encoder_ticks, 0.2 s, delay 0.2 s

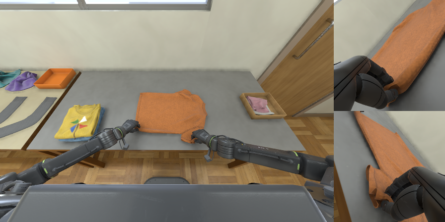R joints 29 66 -80 126 -2 -35 61, 360 -161 792, 13 10 -99, 81 57 16, 0, tips 14 36 102, 18 50 105, 3 49 104, -11 46 102, -23 47 92. L joints 5 58 -46 117 6 -27 44, 426 178 799, 27 -16 -95, -82 48 -31, 0, tips 14 -37 102, 18 -48 106, 3 -47 105, -11 -41 102, -23 -43 92. Torso joints 745. Base. Head 0 54. Camera 125 0 1405, 58 0 -81, 0 -100 0
2376,2801,1135,3485,2025,1649,2744,0,14,36,102,18,50,105,3,49,104,-11,46,102,-23,47,92,2109,2707,1521,3384,2116,1744,2549,0,14,-37,102,18,-48,106,3,-47,105,-11,-41,102,-23,-43,92,745,0,0,2048,2048,2668

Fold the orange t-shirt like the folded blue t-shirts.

2379,2810,1140,3505,2030,1634,2745,0,15,46,98,17,41,102,3,46,103,-11,45,102,-23,47,92,2128,2713,1511,3394,2140,1719,2544,0,14,-49,97,17,-38,101,4,-43,103,-11,-41,102,-23,-43,92,745,0,0,2048,2049,2668
